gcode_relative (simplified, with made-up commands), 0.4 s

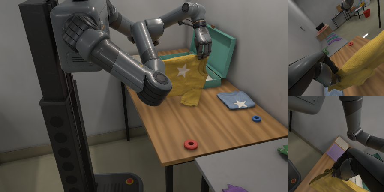R 286 113 245, 1 1 -100, -25 97 0, 0, tips 15 39 125, 24 51 125, 6 52 125, -13 48 121. L 554 182 241, 0 -1 -100, -24 97 0, 0, tips 16 -35 124, 24 -52 125, 6 -51 125, -13 -47 121. Base. Camera 298 -1072 725, -2 88 -48, 100 0 -5

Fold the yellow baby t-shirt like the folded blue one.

T1 G91 G1 X-7.1 Y25.5 Z36.9
T2 G91 G1 X-6.6 Y25.7 Z36.8
